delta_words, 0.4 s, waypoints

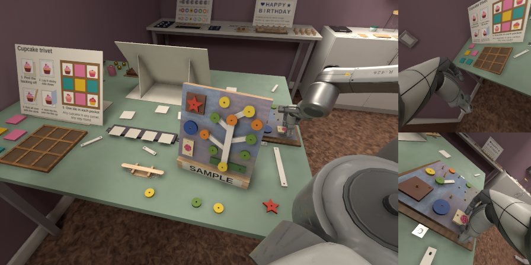R 337 487 557, 0 100 0, 22 0 98, 18, tips 16 28 123, 17 76 123, 7 48 69, -11 46 62. L -522 279 217, 0 100 0, 72 0 -69, 24, tips 15 -23 122, 17 -79 123, 6 -47 80, -11 -43 71. Base. Head -36 42. Camera 521, 0 67 75, 100 0 0

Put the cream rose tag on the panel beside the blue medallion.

R right 2 down 7 away 2 tipaway 0 close 14t500505498i500495499m500500500r500500500 L right 0 close 1t500500500m500500500r500500500 B500500500 E505501
